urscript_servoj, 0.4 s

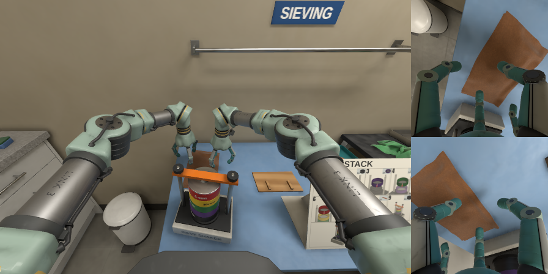R joints 94 6 -113 50 -97 90 -5, 632 -66 874, -2 1 -100, -94 -33 1, 76, tips 0 -46 146, 39 23 147, -40 23 147. L joints 93 8 -111 48 -99 88 -26, 657 90 879, 4 -3 -100, 79 -61 5, 75, tips 0 46 146, 39 -23 146, -40 -23 146. Torso joints 339. Base. Head 0 36. Camera 116 0 1389, 81 0 -59, 0 -100 0
servoj([1.6384, 0.0976, -1.9801, 0.8663, -1.6954, 1.5687, -0.0930]) # right
rq_move(120) # right
set_thumb([0.000, -0.046, 0.146]) # right
set_index([0.039, 0.023, 0.147]) # right
set_middle([-0.040, 0.023, 0.147]) # right
servoj([1.6283, 0.1364, -1.9446, 0.8332, -1.7342, 1.5307, -0.4523]) # left
rq_move(120) # left
set_thumb([0.000, 0.046, 0.146]) # left
set_index([0.039, -0.023, 0.146]) # left
set_middle([-0.040, -0.023, 0.146]) # left
set_torso([0.339])
set_base([0.000, 0.000, 0.0000])
set_head([0.0011, 0.6270])

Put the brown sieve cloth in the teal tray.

servoj([1.6290, 0.0815, -1.9867, 0.8327, -1.6972, 1.5608, -0.2080]) # right
rq_move(118) # right
set_index([0.040, 0.023, 0.147]) # right
servoj([1.6212, 0.1134, -1.9659, 0.7905, -1.7282, 1.5826, -0.4456]) # left
rq_move(117) # left
set_index([0.040, -0.023, 0.147]) # left
set_base([0.000, 0.000, -0.0001])
set_head([0.0011, 0.6247])
